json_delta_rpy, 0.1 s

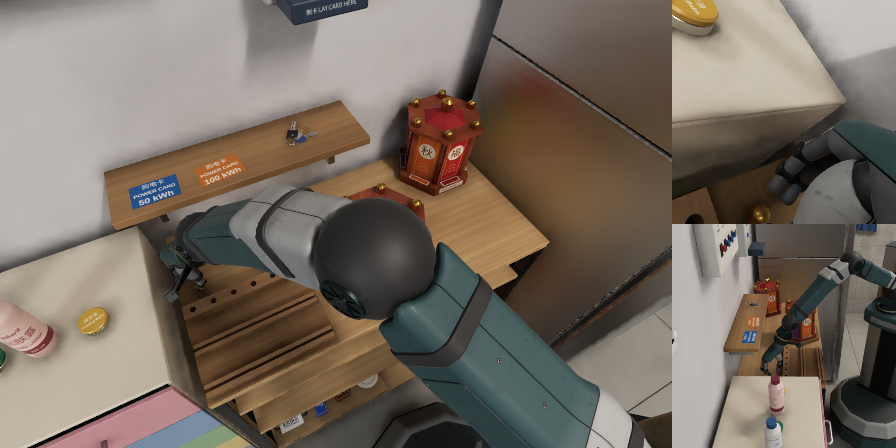R 688 -253 44, -7 3 -100, 92 -39 -7, 26, tips 15 26 124, 24 67 125, 7 68 125. Base. Camera 317 54 730, 13 -58 -80, -98 -20 -1

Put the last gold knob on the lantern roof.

{"arm": {"position": {"x": 0.3, "y": -1.0, "z": -7.2}}}
